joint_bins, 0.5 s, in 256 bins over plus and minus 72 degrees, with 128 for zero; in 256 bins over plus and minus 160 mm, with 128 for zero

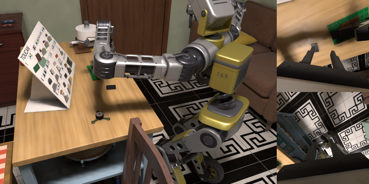R joints 124 77 -84 127 -58 115 -73, 270 -300 1025, 0 0 -100, -76 -65 0, 42. L joints 100 52 -90 100 -83 96 71, 452 247 914, 1 0 -100, 40 -92 0, 52. Torso joints 299. Base. Camera -323 980 1509, 50 -65 -57, -78 -62 2

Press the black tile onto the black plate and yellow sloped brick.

128 128 128 128 128 128 128 97 122 143 124 148 121 119 166 120 128 128 128 128
